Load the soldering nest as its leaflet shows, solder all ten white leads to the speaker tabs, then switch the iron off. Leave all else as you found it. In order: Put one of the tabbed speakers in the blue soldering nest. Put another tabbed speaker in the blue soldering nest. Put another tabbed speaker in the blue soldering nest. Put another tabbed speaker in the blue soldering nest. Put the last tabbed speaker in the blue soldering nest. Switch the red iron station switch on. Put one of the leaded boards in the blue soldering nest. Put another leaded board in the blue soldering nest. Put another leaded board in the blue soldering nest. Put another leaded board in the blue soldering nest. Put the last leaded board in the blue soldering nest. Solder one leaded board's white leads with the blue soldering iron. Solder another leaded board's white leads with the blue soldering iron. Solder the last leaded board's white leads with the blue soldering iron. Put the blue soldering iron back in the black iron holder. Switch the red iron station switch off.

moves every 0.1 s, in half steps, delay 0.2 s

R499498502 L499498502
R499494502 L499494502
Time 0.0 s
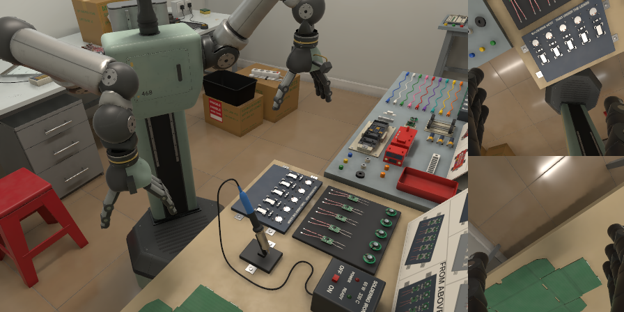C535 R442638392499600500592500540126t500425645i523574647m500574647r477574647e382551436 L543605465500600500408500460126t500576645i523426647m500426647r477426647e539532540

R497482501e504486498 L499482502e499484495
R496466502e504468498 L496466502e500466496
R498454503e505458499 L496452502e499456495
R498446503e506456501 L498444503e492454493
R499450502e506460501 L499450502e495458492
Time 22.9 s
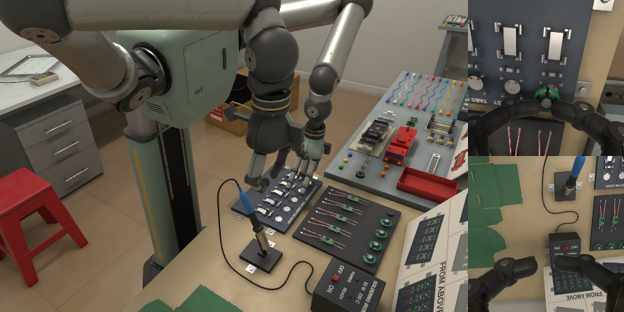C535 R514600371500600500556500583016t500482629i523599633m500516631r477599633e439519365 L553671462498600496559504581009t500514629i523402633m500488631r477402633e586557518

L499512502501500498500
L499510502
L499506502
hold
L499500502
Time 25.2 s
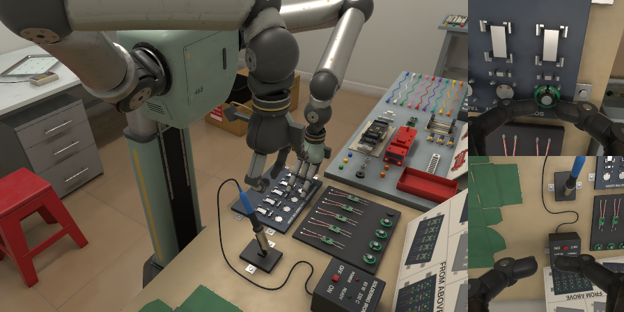C535 R514600371500600500556500583016t500482629i523599633m500516631r477599633e439519365 L554671462498600497560504580015t500517629i523402633m500484631r477405636e586557518

L542478457500528500500r500496496e492478479
L551492449500534500500r500497497e492490467
L553496446500536500500r500497497
L552498447500536500500i500498498r500497498
L552498447500536500500
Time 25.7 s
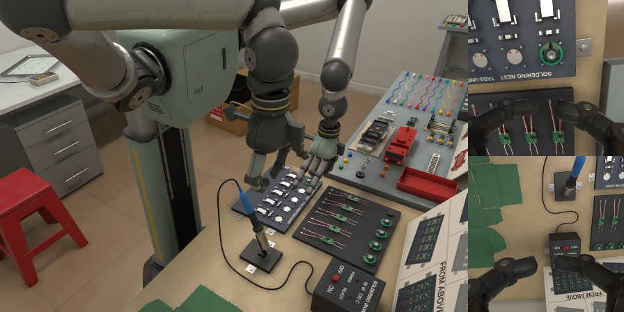C535 R514600371500600500556500583016t500482629i523599633m500516631r477599633e439519365 L564665452497600498577504564016t500518629i523399631m500484631r477401633e583551513

L552496447498536499500r500496496
L552496447498536499500r500498498
L554498448501536498500e488516451
L552498447501534498500
L552498447498534499500
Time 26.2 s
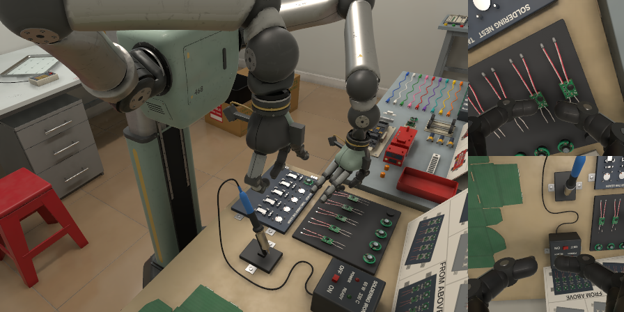C535 R514600371500600500556500583016t500482629i523599633m500516631r477599633e439519365 L578664437496600499594504535016t500518629i523399631m500484631r477398629e580553501

L552498447498536499500e480524444
L551498449498536499500e478532440
L549498453500534500500e475536441
L541504462501528498500e475540445
L530514474499520497500e477544453
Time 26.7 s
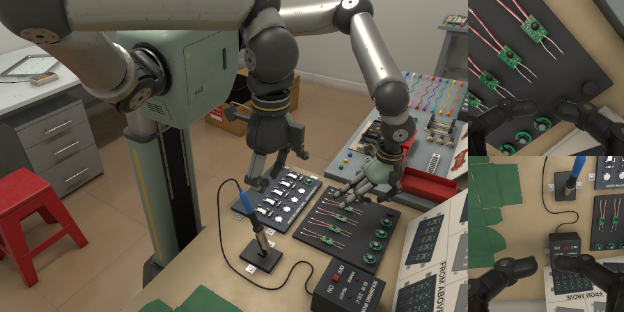C535 R514600371500600500556500583016t500482629i523599633m500516631r477599633e439519365 L593664422495600501600505503016t500518629i523399631m500484631r477398629e575559486

L515514486499510497500e488532474
L507506497498504499500e492518486
L501500503e495506492
Le498506496
hold
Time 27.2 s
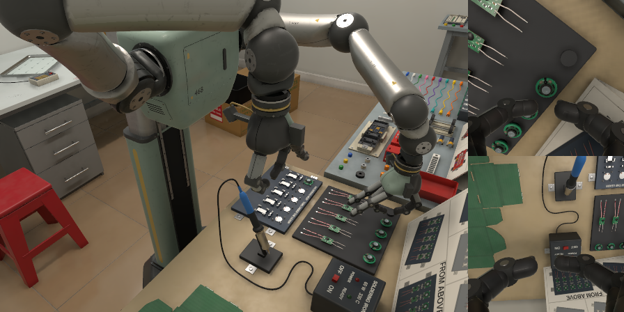C535 R514600371500600500556500583016t500482629i523599633m500516631r477599633e439519365 L598666416496600501599505490016t500518629i523399631m500484631r477398629e572565480

hold
L498510503500496500500
L495526504500492500500
L495530501
L496524502
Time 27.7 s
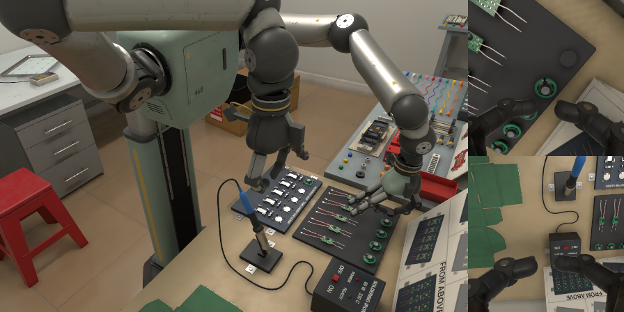C535 R514600371500600500556500583016t500482629i523599633m500516631r477599633e439519365 L598668416496600501600504492016t500518629i523399631m500484631r477398629e572567480

L496520502500498500500
L498514503
L498508503
hold
hold
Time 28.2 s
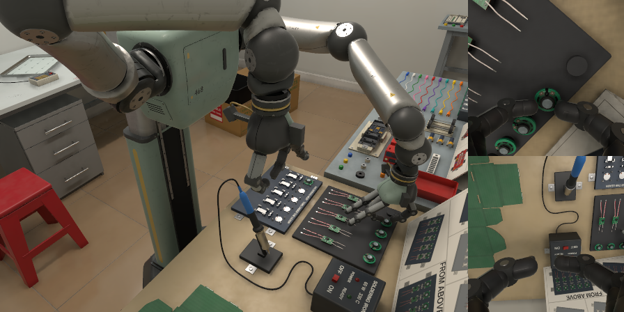C535 R514600371500600500556500583016t500482629i523599633m500516631r477599633e439519365 L597674416496600501600505494016t500518629i523399631m500484631r477398629e572571479

hold
Lt500496500i500498498m500504500
Lt500495500m500505500
Lm500505500
Lt500501500m500501500
Lt500500499i500499499m500503498r500502502
Li500501501r500506505
